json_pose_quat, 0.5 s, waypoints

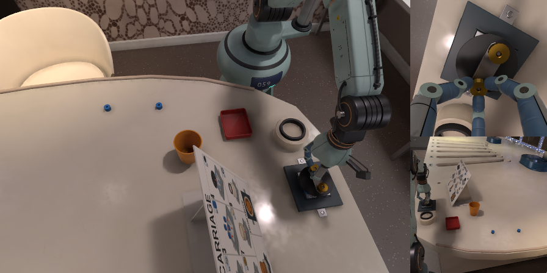R 566 -100 66, 0 0 -100, -21 -98 0, 19, tips 0 -17 146, 15 9 146, -15 9 146. Base. Camera 778 -492 723, -51 16 -84, 29 96 1
{"arm": {"position": [0.566, -0.100, 0.066], "rotation": [0.002, -0.994, 0.106, -0.002], "gripper": 0.019, "thumb": [0.000, -0.017, 0.146], "index": [0.015, 0.009, 0.146], "middle": [-0.015, 0.009, 0.146]}, "base": [0.000, 0.000, 0.000]}

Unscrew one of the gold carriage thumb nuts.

{"arm": {"position": [0.566, -0.100, 0.067], "rotation": [0.001, -0.912, -0.409, -0.003], "gripper": 0.004, "thumb": [0.000, -0.002, 0.139], "index": [-0.002, -0.001, 0.136], "middle": [0.003, -0.001, 0.136]}}
